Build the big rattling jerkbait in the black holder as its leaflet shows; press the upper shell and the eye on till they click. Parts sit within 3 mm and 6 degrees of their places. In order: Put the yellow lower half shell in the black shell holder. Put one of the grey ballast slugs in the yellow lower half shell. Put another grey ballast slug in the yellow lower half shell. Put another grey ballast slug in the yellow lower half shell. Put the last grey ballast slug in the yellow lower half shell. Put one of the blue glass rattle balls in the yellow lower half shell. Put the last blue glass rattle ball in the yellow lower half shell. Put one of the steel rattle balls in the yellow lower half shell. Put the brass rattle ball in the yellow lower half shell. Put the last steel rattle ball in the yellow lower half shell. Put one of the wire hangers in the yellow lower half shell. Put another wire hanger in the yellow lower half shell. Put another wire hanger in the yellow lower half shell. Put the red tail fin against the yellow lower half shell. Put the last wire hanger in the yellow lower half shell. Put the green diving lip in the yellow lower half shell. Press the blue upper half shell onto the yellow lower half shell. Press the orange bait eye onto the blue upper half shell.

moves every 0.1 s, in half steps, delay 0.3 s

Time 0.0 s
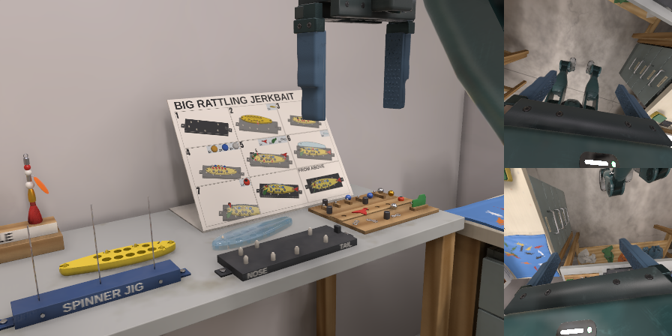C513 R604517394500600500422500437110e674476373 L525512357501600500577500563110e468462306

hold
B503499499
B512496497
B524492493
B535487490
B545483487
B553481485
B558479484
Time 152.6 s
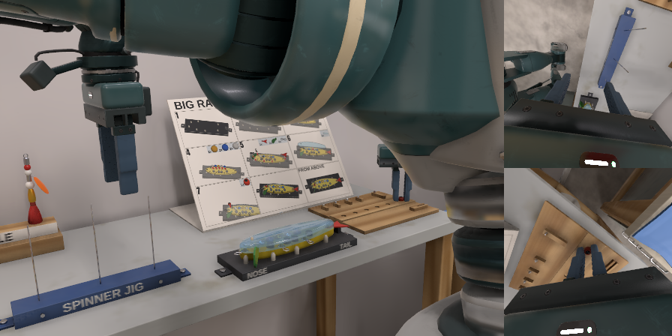C513 R586581502499600499599501484013e640509454 L453537387500600500447500585063e424479317

hold
hold
hold
R498484500
R495466497
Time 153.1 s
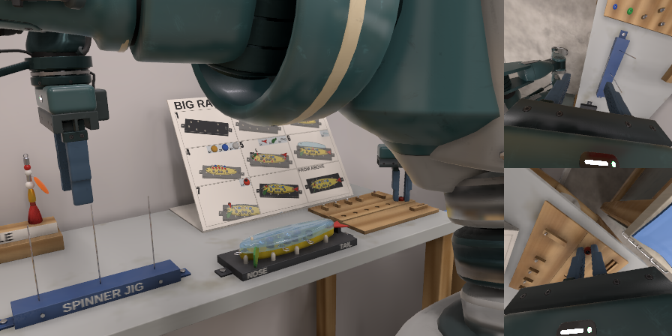C513 R586581502499600499599501484013e640509454 L445537379500600500447500585063e427484306

R484446488
R469436475
R450444457
R434464443 L498500500
R420482434
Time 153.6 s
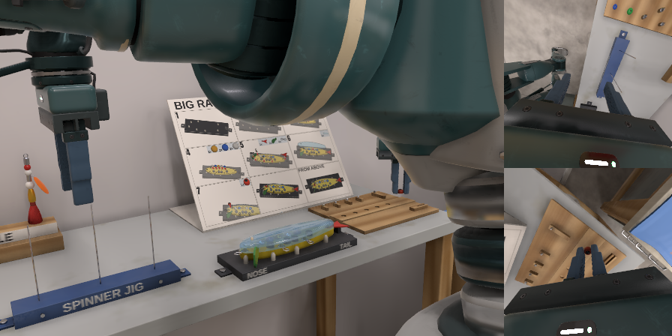C513 R584575501499600500599501484013e641507454 L445537380500600500447500585063e427484306

R414494426
R412502424e450518522
R412502424e444518523
R412500424
R412500424
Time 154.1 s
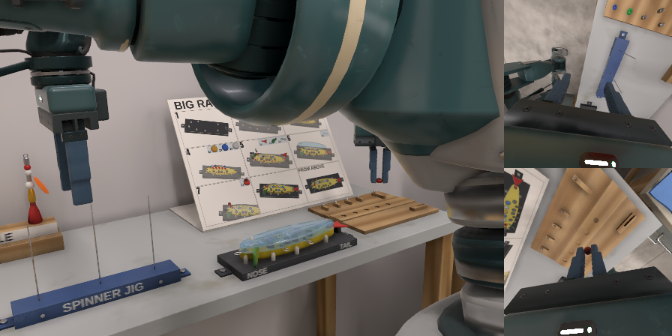C513 R566566486499600500599500484013e635508457 L444537379500600500447500585063e427484306

R414500424
R414500424
R414500424
R412500426
R414500426
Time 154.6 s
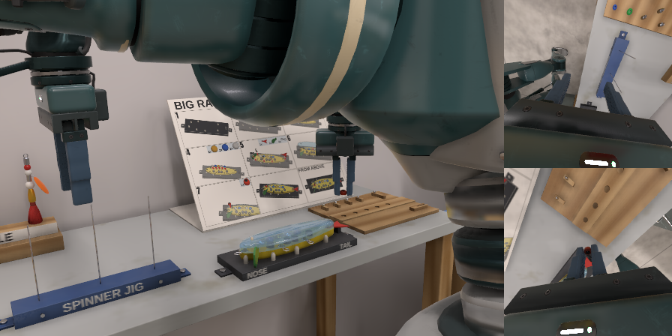C513 R543566466500600499599500484013e617514463 L444537379500600500447500585063e427484306

R414500424
R416500425
R414502424e398506478
R421506432500500500500
R431510440
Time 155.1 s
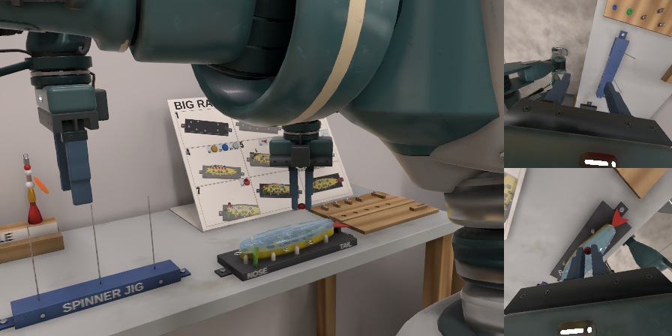C513 R519567447501600499599499485013e591520463 L444537380500600500447500585063e427484306

R452514457
R471516473
R488512489
R497504497
hold
